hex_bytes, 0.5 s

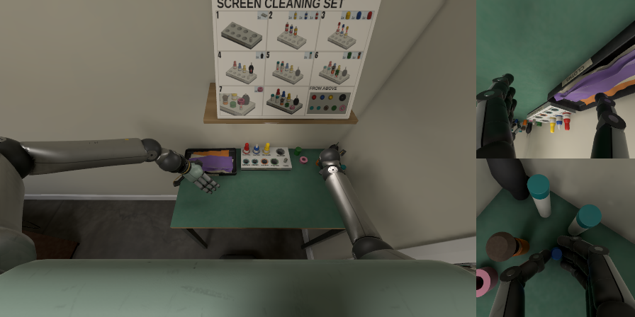R 471 757 461, 42 87 27, 61 -6 -79, 17, tips 0 -16 144, 23 12 145, 0 18 147, -23 14 145. L -149 691 390, 39 89 23, -52 1 85, 126, tips 0 75 145, 23 -74 147, 0 -74 147, -23 -74 147. Base. Head 0 54. Camera 784, 0 81 58, 100 0 0

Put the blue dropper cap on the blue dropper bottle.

8597FF70F800800800F9D8007DD7F780080080080082D80C80081780B800800800800800800000800800800800800800800800800800800800800800800800800
